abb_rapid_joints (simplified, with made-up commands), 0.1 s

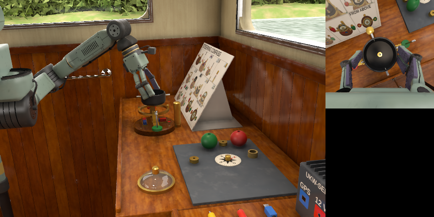R joints -84 88 58 116 79 92 -4, 666 149 967, 39 -23 -89, -51 -86 1, 89. Torso joints 579. Base. Camera 437 -937 1266, 22 92 -32, 97 -25 -4
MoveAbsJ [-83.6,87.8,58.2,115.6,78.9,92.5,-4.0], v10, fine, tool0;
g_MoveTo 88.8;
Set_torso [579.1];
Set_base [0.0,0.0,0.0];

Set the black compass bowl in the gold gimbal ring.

MoveAbsJ [-83.5,87.3,57.7,115.8,79.2,93.0,-4.1], v20, fine, tool0;
g_MoveTo 79.0;
Set_torso [576.8];
